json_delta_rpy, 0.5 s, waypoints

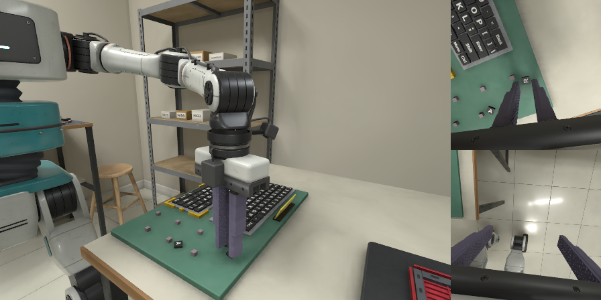R 415 -148 1018, 0 0 -100, 0 -100 0, 128. L 608 210 788, 0 0 -100, 99 -15 0, 24. Base. Camera 831 -72 1049, -61 75 -24, 77 63 0

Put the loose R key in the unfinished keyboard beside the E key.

{"right": {"position": {"x": 0.0, "y": -0.1, "z": -0.1}}, "left": {"position": {"x": 1.3, "y": -0.8, "z": -10.4}}, "base": {"forward": -0.1, "left": 0.0, "turn_left": 0.0}}
